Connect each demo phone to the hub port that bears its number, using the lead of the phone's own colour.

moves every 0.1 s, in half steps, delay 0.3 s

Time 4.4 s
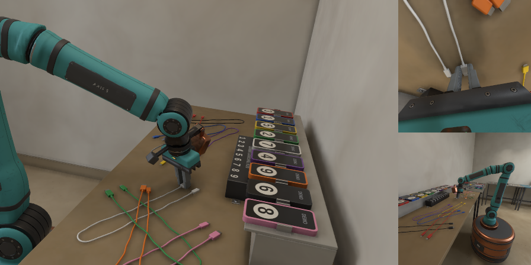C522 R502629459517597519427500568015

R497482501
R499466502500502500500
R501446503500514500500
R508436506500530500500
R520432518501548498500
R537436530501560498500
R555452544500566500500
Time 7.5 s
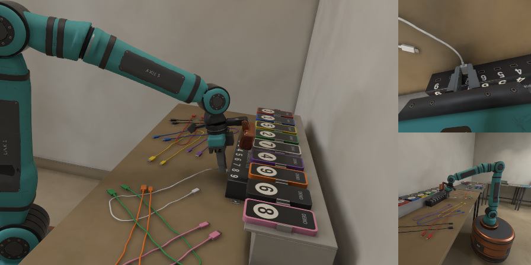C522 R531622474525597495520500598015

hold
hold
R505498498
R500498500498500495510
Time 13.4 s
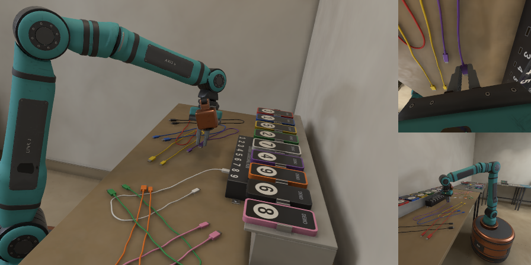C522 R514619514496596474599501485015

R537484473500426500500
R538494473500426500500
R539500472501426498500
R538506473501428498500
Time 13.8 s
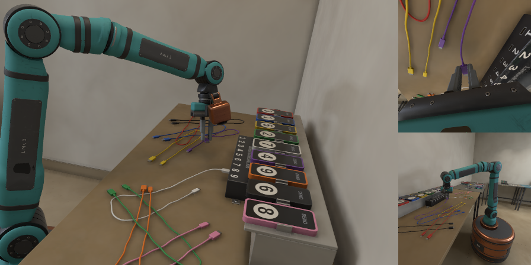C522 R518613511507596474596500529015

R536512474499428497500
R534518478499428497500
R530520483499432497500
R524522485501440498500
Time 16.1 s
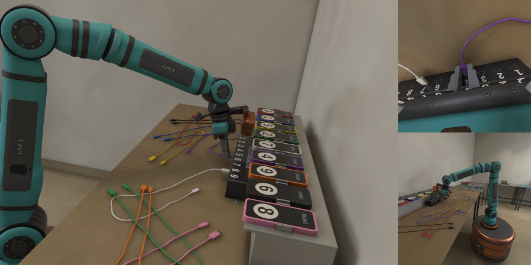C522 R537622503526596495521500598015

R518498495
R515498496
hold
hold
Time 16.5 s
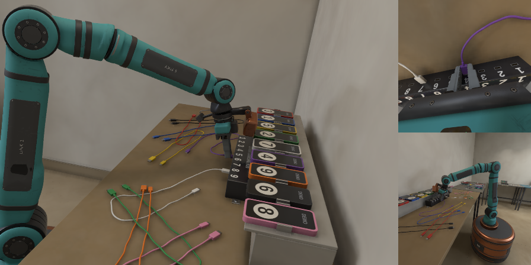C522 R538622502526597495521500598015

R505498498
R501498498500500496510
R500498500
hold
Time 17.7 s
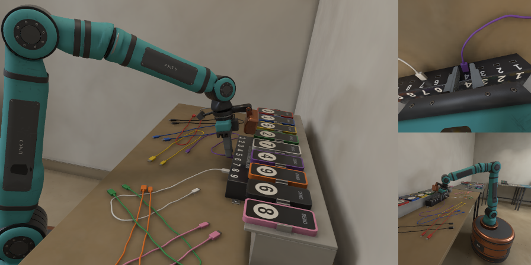C522 R538619502526596495520500598025

R442478401500448500500
R440488394499444502500
R439492391499444502500
R439494391499444502500
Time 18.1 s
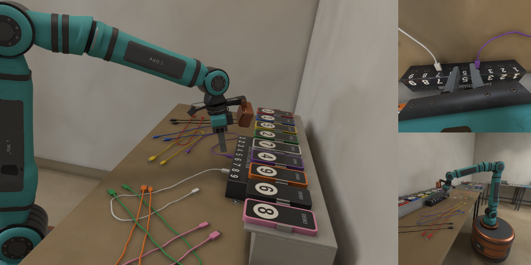C522 R530612492527596501498500600025

R439496393500446500500
R440498394500446500500
R443500402500450500500
R450504412499454502500
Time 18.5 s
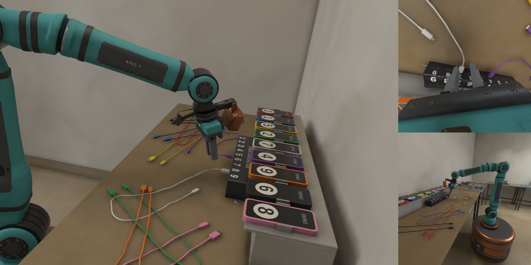C522 R520611473524597510465500594025

R459508426497460501500
R467514441497468501500
R477518463497478501500
R488522479499486502500
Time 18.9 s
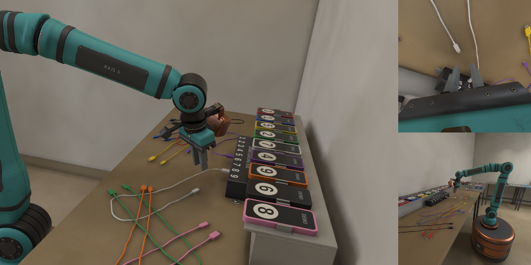C522 R511611456521596517439499579025

R494516493
R497508497500498500500
hold
hold
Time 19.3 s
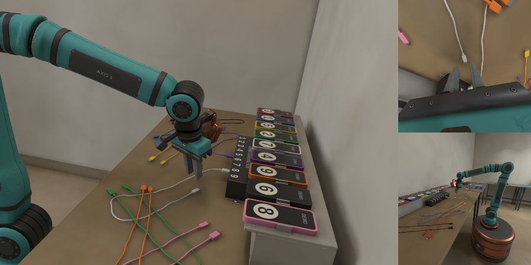C522 R508615450518597519429500570025

hold
R500516504500498500500
R501534507500496500500
R503552508500494500500
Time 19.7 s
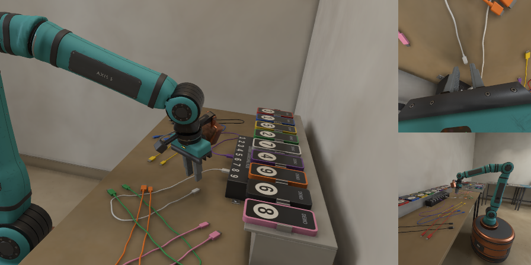C522 R508615449518597519429500570025

R505556509
R505552509
R506540507498498499500
R503522503
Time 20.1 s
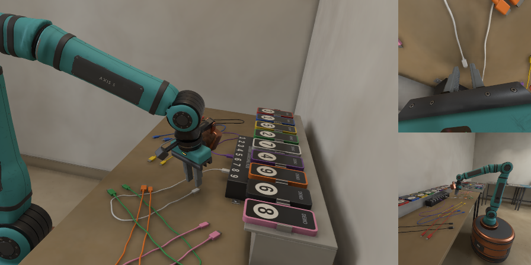C522 R508622450517597519427500568025

R499508502
R497500501
R497498501500500500475
hold
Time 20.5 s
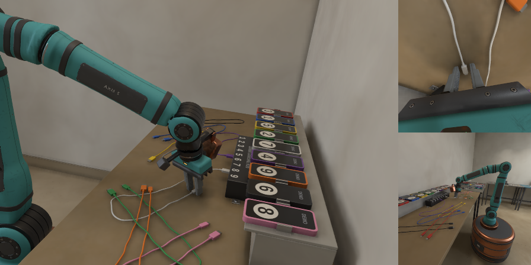C522 R509629451517597519426500567025

hold
hold
hold
hold
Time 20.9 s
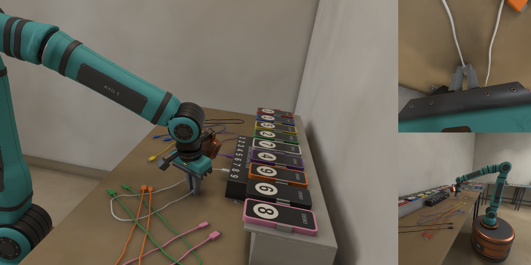C522 R509629452517597518426500567011

R498480499
R500460500501504498500
R499432502500514500500
R502414505500526500500
R511398518499540502500
R521392536500550500500
R538404561499554502500
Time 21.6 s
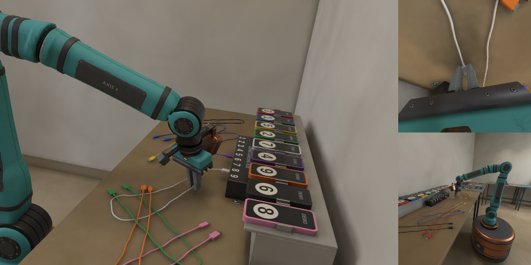C522 R509623452518597518428500569011

R552424583500556500500
R566454598499556502500
R570474606500556500500
R573490610500556500500
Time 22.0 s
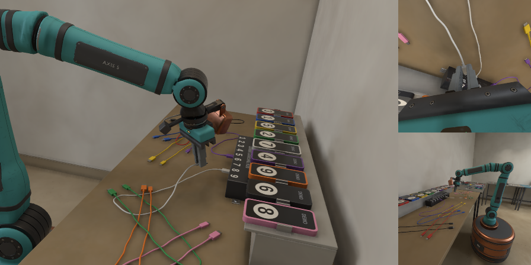C522 R513606457521597512449500586011

R574494608502556501500
R575500596502552501500
R576502580502548501500
R572508555500540500500
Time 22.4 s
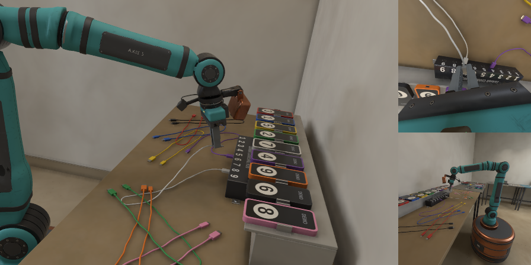C522 R525600475523597504481501598011

R565512532500534500500
R552512511500522500500
R539510500500512500500
R522506495
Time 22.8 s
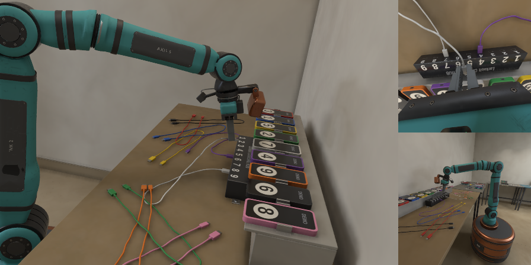C522 R538601490522597497510500599011

R508502497501502498500
R501498498
hold
hold
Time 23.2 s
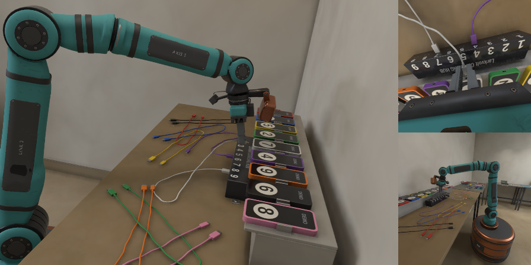C522 R546603491522598495520500598011

hold
hold
hold
R502496496
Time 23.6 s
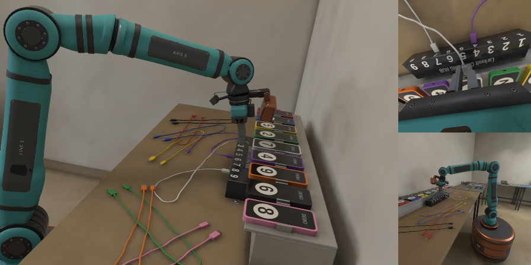C522 R546603491522597495521500598011

R507496494
R510496493
R511496496
R511496496
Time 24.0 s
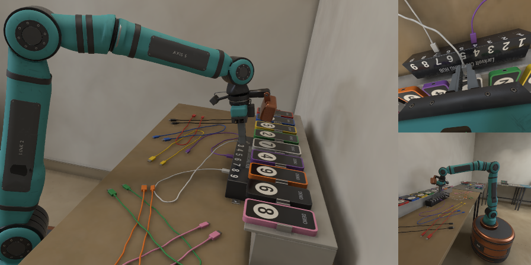C522 R546603491522597495521500598011

R511498496
R511498496
R513498495
R516498494
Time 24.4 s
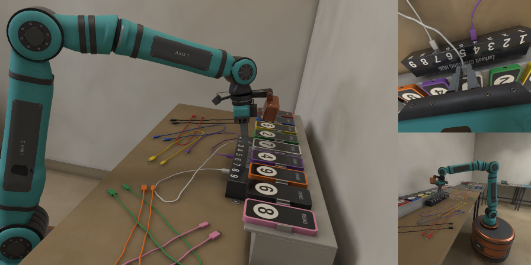C522 R548603490522597495521500598011

R518498495
R516498494
hold
hold
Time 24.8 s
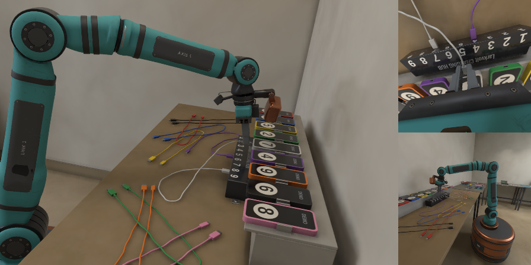C522 R549603490521598495521500598011

hold
hold
R509498495
R504498495
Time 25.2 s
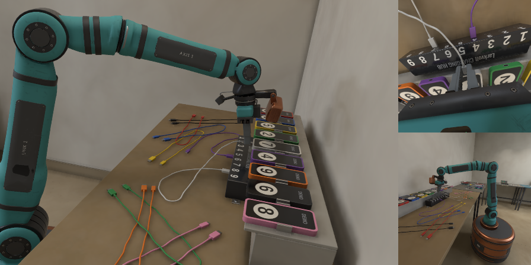C522 R550603490520598496521500598011

R499498497500500496510
hold
hold
hold
R494492499
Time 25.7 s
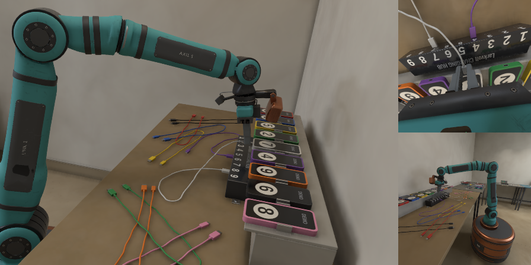C522 R550603490521598496521500598013

R491480500
R485466504500504500500
R468458518500520500500
R448462532498540499505
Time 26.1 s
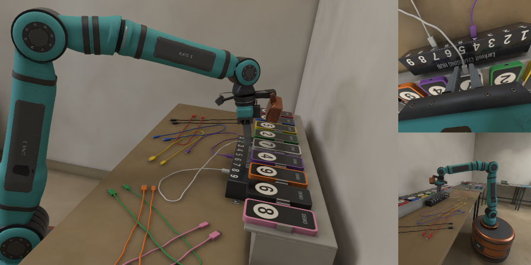C522 R550603490522597495521500598021

R428474547499558497500
R418486555499568497500
R414494560501574498500
R411500561500576500500
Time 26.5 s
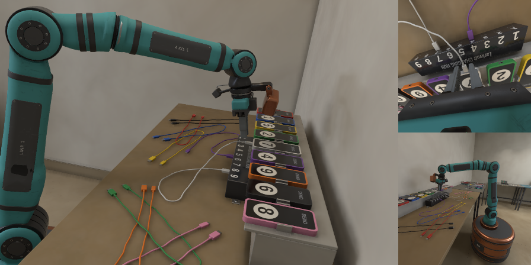C522 R546597492521597493531500595026

R411504561500578500500
R410506563498578499500
R410508563498578499500
R410510563499578502500
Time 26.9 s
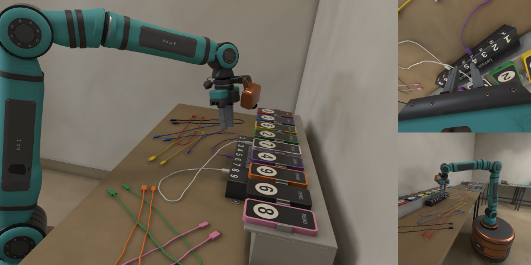C522 R531596502518597484567500574026

R413518562499578502500
R417528557499578502500
R436546544499574502500
R457560527499568502500
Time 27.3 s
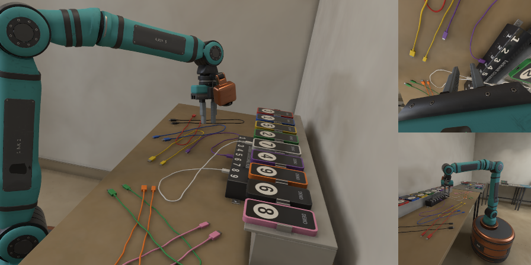C522 R516597513510597477594499535026

R478566514501558503500
R491562505499548502500
R496550500500534500500
R497538497500522500500
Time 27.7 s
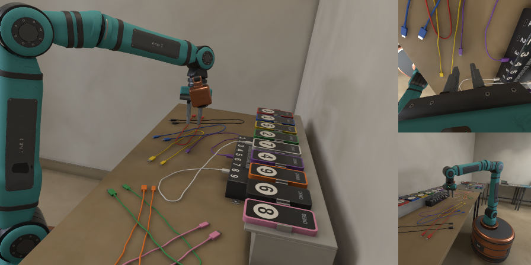C522 R504604521498597474600499491026

R499522497
hold
hold
hold
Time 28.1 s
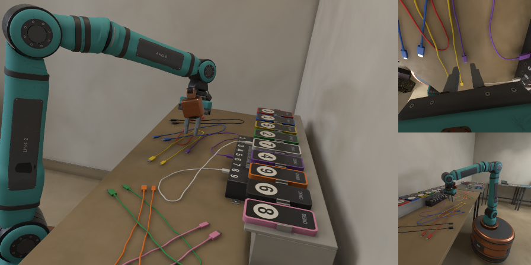C522 R503614522492597475595500468026

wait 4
R497496497
hold
hold
hold
R498514495500502500497
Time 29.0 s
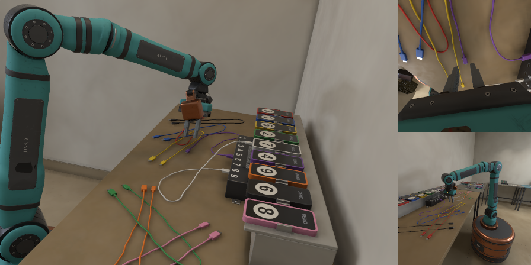C522 R503616522491597475594500466026

R499532488
R498550484500504500500
R497556481
R494550484
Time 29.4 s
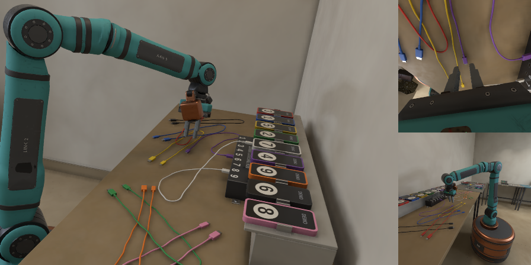C522 R503617522491597475594500466023

R495540487
R495522491
hold
R499500497
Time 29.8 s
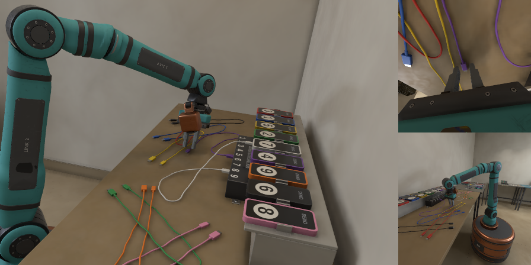C522 R503626519491597476593500465023

R498498499500500500477
hold
hold
hold
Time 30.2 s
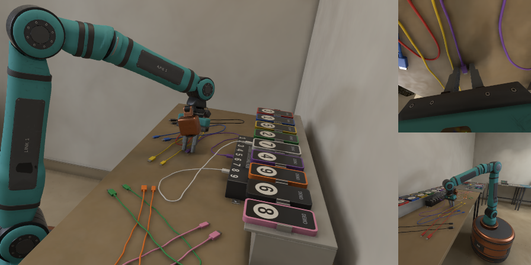C522 R503629518491597476593500465023

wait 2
R499480497
R499462497500496500500
R499438497500484500500
R499422497500468500500
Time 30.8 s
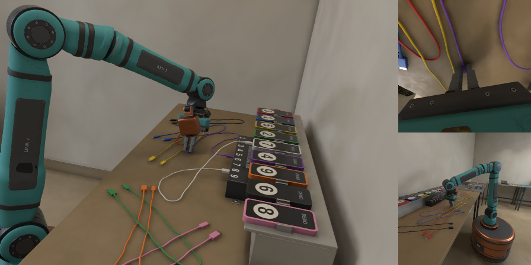C522 R503629518491597475593500465011

R501404492500452500500
R507394484500440500500
R518394464500432500500
R530404443500430500500
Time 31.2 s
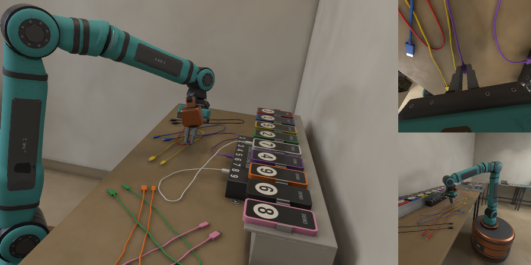C522 R503618518494597475597500476011

R544430423500428500500
R553452408501428498500
R557476398501428498500
R559488395501428498500
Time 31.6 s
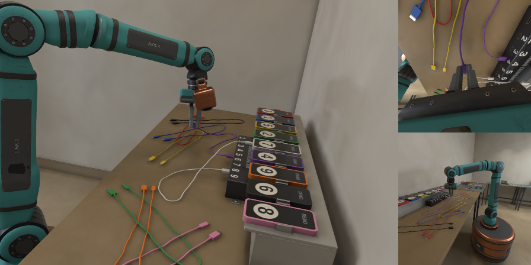C522 R507601512503597474599501516011

R559496393501428498500
R561500394498428499500
R563502395499428497500
R565504400499430497500
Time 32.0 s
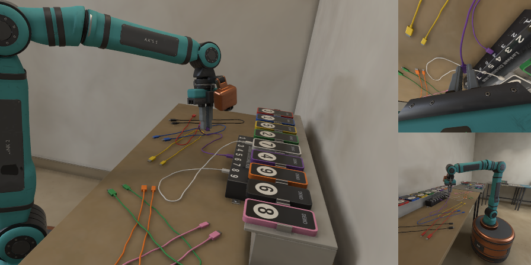C522 R517597495514597479583500556011

R565508411501434498500
R562514425500442500500
R560520446500450500500
R554522463499460497500
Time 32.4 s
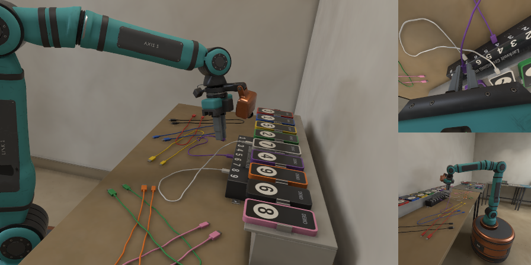C522 R528597478521597487552500586011

R543520478499474497500
R531516485501486498500
R517510492500494500500
R508504497
